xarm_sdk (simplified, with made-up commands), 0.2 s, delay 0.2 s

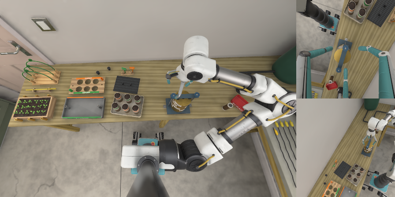R 378 -161 340, 0 0 -100, 99 -17 0, 100, tips 0 -56 199, 49 28 200, -49 28 199. Base. Camera 72 -6 962, 36 1 -93, 2 -100 0
arm.set_servo_cartesian([377.6, -160.6, 340.3, 179.7, 0.2, 80.4])
arm.set_gripper_position(485)
arm.move_thumb(0.0, -56.1, 199.4)
arm.move_index(48.8, 28.0, 199.5)
arm.move_middle(-48.7, 28.3, 199.4)
base.move(0.0, 0.0, 0.0)

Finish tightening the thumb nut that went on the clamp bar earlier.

finish()
